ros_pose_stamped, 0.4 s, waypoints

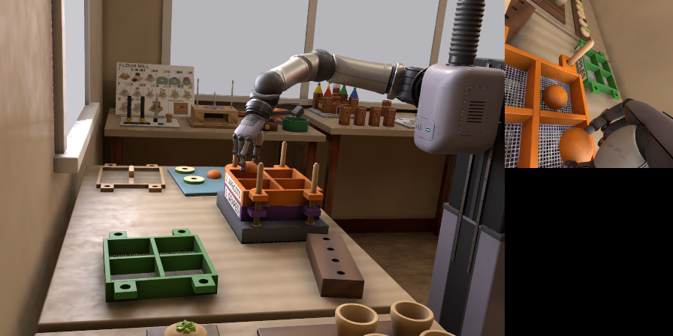R 587 48 123, 0 0 -100, 67 74 0, 23, tips 13 14 104, 12 63 105, 5 36 57, -8 35 51. Base. Camera 857 1185 420, -23 -94 -25, -97 22 7
pose: {position: {x: 0.5874, y: 0.0479, z: 0.1232}, orientation: {x: -0.361, y: -0.933, z: -0.001, w: 0.002}}
gripper: {position: 0.0228}
thumb: {thumb_x: 0.0127, thumb_y: 0.0142, thumb_z: 0.1041}
index: {index_x: 0.0122, index_y: 0.0629, index_z: 0.1049}
middle: {middle_x: 0.0052, middle_y: 0.0364, middle_z: 0.0570}
ring: {ring_x: -0.0082, ring_y: 0.0349, ring_z: 0.0508}
base: {forward: 0.0000, left: 0.0000, turn_left: 0.000}

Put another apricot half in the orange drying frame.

pose: {position: {x: 0.5870, y: 0.0474, z: 0.1099}, orientation: {x: -0.360, y: -0.933, z: -0.001, w: 0.002}}
gripper: {position: 0.0078}
thumb: {thumb_x: 0.0128, thumb_y: 0.0189, thumb_z: 0.1036}
index: {index_x: 0.0135, index_y: 0.0593, index_z: 0.1044}
middle: {middle_x: 0.0051, middle_y: 0.0364, middle_z: 0.0577}
ring: {ring_x: -0.0082, ring_y: 0.0349, ring_z: 0.0507}
